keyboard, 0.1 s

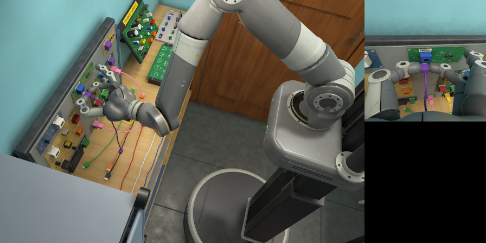R -218 777 607, -88 20 42, 43 0 90, 13, tips 0 -21 157, 30 95 176, 0 16 160, -30 95 176. Base. Camera 1946, 10 83 56, 99 -11 0

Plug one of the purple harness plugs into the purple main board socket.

> s1 x13
